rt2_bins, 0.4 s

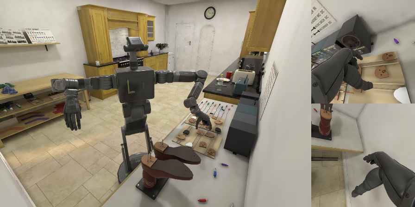R 298 -398 326, 0 0 -100, 100 1 0, 96, tips 15 -12 123, 21 106 124, 4 106 125, -13 107 122, -28 104 102. L 387 412 144, 11 0 -99, -51 -86 -6, 54, tips 15 0 124, 15 -94 125, 6 -43 74, -10 -40 66, -21 -39 59. Base. Camera 1094 -216 778, -85 30 -44, 34 94 0

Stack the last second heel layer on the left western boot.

0 128 128 128 128 128 128 0 128 128 128 128 128 128 128 128 128 128 128 128 128 128 128 109 170 108 123 127 232 111 128 128 128 128 128 128 128 128 128 128 128 128 128 128 128 128 128 128
